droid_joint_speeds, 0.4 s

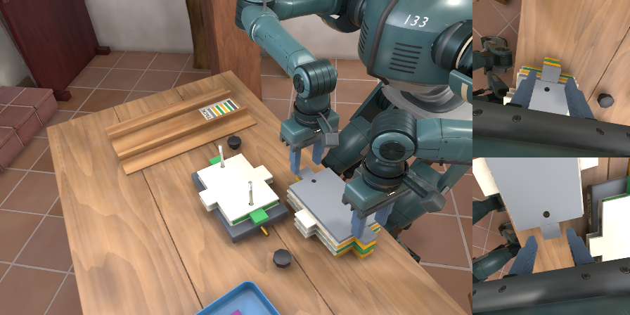R joints 99 -3 -94 81 -82 88 -6, 412 99 85, 2 -1 -100, 100 -1 2, 46. L joints 117 63 -116 113 -80 84 136, 414 292 88, 0 1 -100, 100 -1 0, 45. Torso joints 245. Base. Camera 800 568 671, -32 -66 -68, -87 48 -7

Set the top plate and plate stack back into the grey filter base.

[-0.02, 0.00, -0.02, 0.00, -0.02, -0.02, 0.00, 0.58, -0.04, 0.00, -0.01, 0.01, -0.03, -0.04, 0.01, 0.59, 0.000, 0.000, 0.000, 0.000]
